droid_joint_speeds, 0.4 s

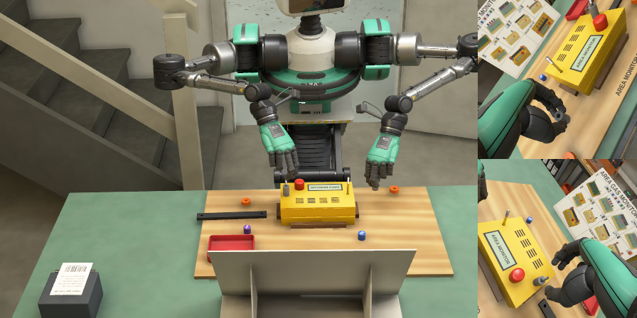R joints 109 48 -94 108 79 -60 35, 537 -85 156, 1 1 -100, 87 50 1, 36, tips 15 21 125, 24 72 125, 6 72 126, -10 40 66, -21 39 60. L joints 120 67 -117 125 71 -48 37, 477 166 76, 1 1 -100, -87 49 -1, 9, tips 15 -34 124, 24 -57 125, 6 -58 125, -10 -42 56, -22 -42 51. Torso joints 232. Base. Camera 2077 -63 1151, -85 -8 -53, -6 100 -6

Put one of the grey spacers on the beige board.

[0.00, 0.00, 0.00, 0.00, 0.00, 0.00, 0.00, 0.62, 0.000, 0.000, 0.000, 0.000, 0.000, 0.000, 0.000, 0.000, 0.000, 0.000, 0.000, 0.000, 0.000, 0.000, 0.000, -0.14, 0.00, -0.05, -0.01, -0.20, 0.10, 0.08, 1.00, 0.000, 0.000, 0.000, 0.000, 0.000, 0.000, 0.000, 0.000, 0.000, 0.000, 0.000, 0.000, 0.000, 0.000, 0.000, 0.000, 0.000, 0.000, 0.000]
